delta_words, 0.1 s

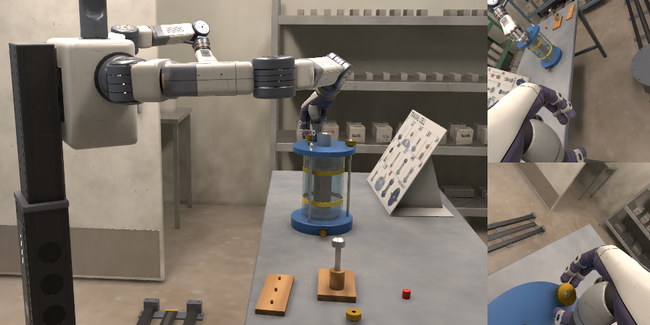R 195 326 1736, 0 100 -1, -33 0 94, 34, tips 15 22 124, 24 71 125, 6 72 125, -10 40 66, -21 39 59. L -148 244 2276, 0 100 0, -37 0 93, 39, tips 15 -20 125, 23 -73 125, 7 -74 125, -10 -40 66, -21 -39 59. Base. Camera 577, 0 23 97, 100 0 0

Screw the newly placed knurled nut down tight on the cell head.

R away 1 ccw 30 close 1t500500500i500501500m500500500r500501500l500500500 L away 1 tipaway 0 close 1t500500500i500500500m500500500r500500500l500500499
